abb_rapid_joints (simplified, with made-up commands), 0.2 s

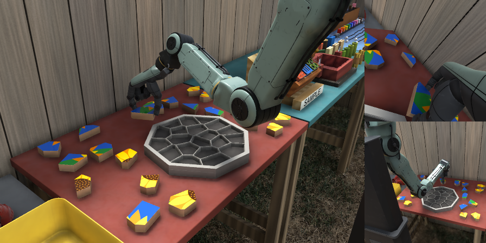R joints 19 17 91 21 -77 -34, 659 -106 85, 1 0 -100, 96 28 1, 42, tips 19 13 149, 19 95 150, 8 54 76, -14 52 67. Torso joints 756. Base. Camera -101 667 606, 54 -70 -47, -79 -61 0
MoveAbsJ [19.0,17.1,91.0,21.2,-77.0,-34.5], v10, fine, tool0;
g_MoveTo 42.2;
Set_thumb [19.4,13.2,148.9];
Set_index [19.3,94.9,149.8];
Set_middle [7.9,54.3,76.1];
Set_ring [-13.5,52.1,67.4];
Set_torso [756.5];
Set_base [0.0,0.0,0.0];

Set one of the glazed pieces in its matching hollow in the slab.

MoveAbsJ [16.3,12.9,97.2,12.3,-74.6,-19.2], v200, fine, tool0;
g_MoveTo 27.1;
Set_thumb [20.6,32.8,146.8];
Set_index [21.5,76.1,146.9];
Set_middle [7.9,54.4,76.1];
Set_ring [-13.5,52.2,67.4];
